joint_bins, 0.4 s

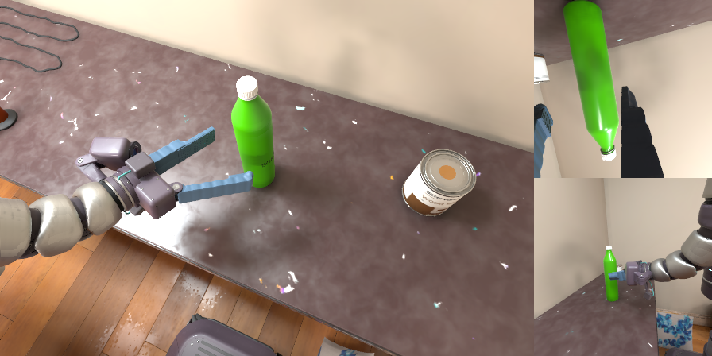R joints -30 27 -23 29 88 -23 20, 587 115 179, 91 -33 -26, 34 94 -1, 116. Torso joints 328. Camera 314 -151 716, 39 21 -90, 40 -92 -5

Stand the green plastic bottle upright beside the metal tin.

166 128 129 125 95 124 117 255 128
